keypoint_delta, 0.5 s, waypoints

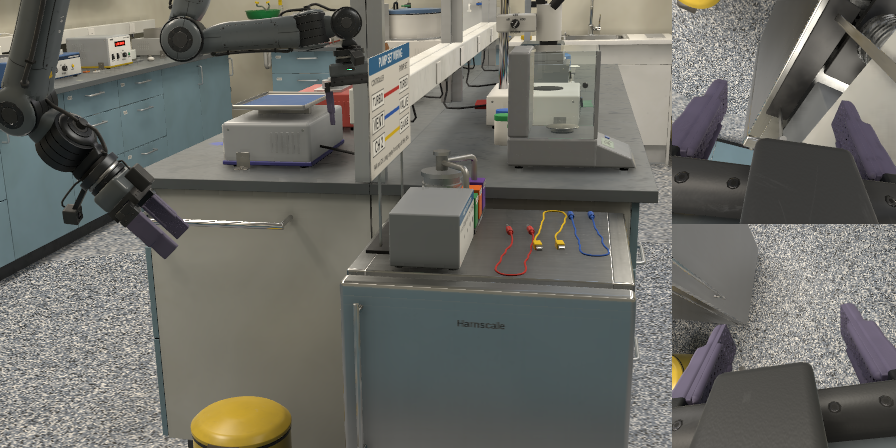R -262 370 1299, 69 73 0, 0 0 -100, 94. L 34 306 2014, 7 99 -8, 100 -7 1, 94. Base. Camera 562, -1 27 96, 100 3 0

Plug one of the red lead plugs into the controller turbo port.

R500500500 L500500500501500500501500500 B523487643
